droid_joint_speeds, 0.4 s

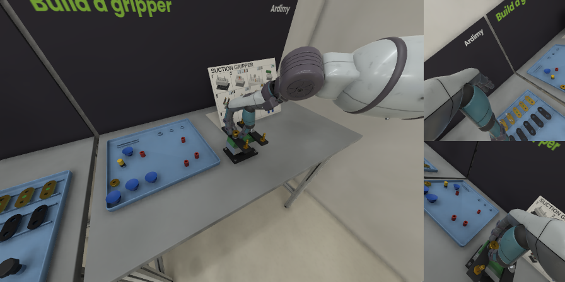R joints 143 72 -105 134 75 -57 40, 604 -212 128, 3 3 -100, 89 46 4, 18, tips 21 40 152, 34 78 154, 9 78 154. L joints 44 82 37 116 88 -104 21, 506 547 357, 0 0 -100, -100 0 0, 119, tips 21 14 152, 30 -130 154, 6 -130 154. Torso joints 365. Base. Head -15 42. Camera 238 -21 442, 72 -19 -67, -26 -97 0

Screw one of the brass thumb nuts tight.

[-0.03, -0.38, 0.05, 0.18, -0.52, -1.07, 1.90, 0.97, 0.000, 0.000, 0.000, 0.000, 0.000, 0.000, 0.000, 0.000, 0.000, 0.00, 0.00, 0.00, 0.00, 0.00, 0.00, 0.00, 0.00, 0.000, 0.000, 0.000, 0.000, 0.000, 0.000, 0.000, 0.000, 0.000, -0.001, 0.000, 0.000, 0.000, 0.00, 0.00]
